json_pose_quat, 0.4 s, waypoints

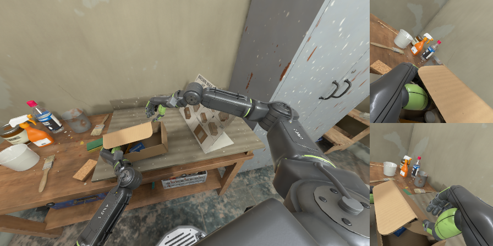R 540 -74 303, 10 45 -89, 80 49 34, 17, tips 17 33 123, 21 65 125, 4 66 125, -13 66 121, -28 68 109. L 566 113 202, 95 -28 -13, -28 -96 -1, 0, tips 23 -46 122, 21 -61 128, 5 -53 125, -12 -44 119, -24 -48 109. Base. Head -24 43. Camera 98 -35 661, 67 -30 -68, -41 -91 0
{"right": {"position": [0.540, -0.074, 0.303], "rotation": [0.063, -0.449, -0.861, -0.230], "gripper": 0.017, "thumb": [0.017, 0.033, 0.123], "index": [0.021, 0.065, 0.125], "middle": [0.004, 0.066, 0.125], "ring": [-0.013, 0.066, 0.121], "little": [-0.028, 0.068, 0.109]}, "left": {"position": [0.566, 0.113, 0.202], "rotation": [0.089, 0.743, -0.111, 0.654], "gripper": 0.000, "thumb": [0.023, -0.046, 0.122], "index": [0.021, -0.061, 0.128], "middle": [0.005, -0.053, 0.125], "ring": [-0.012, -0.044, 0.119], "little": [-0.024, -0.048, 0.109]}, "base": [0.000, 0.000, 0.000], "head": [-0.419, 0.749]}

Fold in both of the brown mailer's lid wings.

{"right": {"position": [0.546, -0.076, 0.290], "rotation": [0.063, -0.451, -0.859, -0.234], "gripper": 0.003, "thumb": [0.019, 0.044, 0.120], "ring": [-0.012, 0.067, 0.121], "little": [-0.027, 0.068, 0.109]}, "left": {"position": [0.564, 0.104, 0.204], "rotation": [0.103, 0.734, -0.121, 0.660], "thumb": [0.020, -0.073, 0.107], "index": [0.019, -0.033, 0.116], "middle": [0.005, -0.043, 0.120], "ring": [-0.011, -0.045, 0.120], "little": [-0.027, -0.049, 0.109]}}
